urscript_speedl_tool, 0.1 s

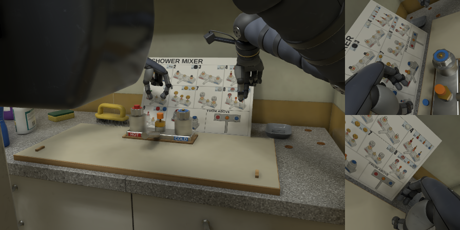R 208 166 844, -1 100 0, 34 0 94, 31, tips 15 24 125, 24 70 125, 6 70 125, -10 40 66, -22 39 59. L -57 185 966, -1 100 0, -92 -1 -38, 31, tips 15 -24 125, 24 -70 125, 6 -70 126, -10 -40 66, -21 -39 59. Camera 335, 0 26 97, 100 1 0

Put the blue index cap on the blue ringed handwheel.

speedl(in_tool([-0.038, 0.006, 0.038, 0.00, -0.03, 0.09]), a=5) # right
rq_move(172) # right
set_thumb([0.000, 0.000, 0.000]) # right
set_index([0.000, 0.000, 0.000]) # right
set_middle([0.000, 0.000, 0.000]) # right
set_ring([0.000, 0.000, 0.000]) # right
set_little([0.000, 0.000, 0.000]) # right
speedl(in_tool([-0.002, 0.003, 0.230, 0.00, -0.03, 0.60]), a=5) # left
rq_move(174) # left
set_thumb([0.000, 0.000, 0.000]) # left
set_index([0.000, 0.000, 0.000]) # left
set_middle([0.000, 0.000, 0.000]) # left
set_ring([0.000, 0.000, 0.000]) # left
set_little([0.000, 0.000, 0.000]) # left
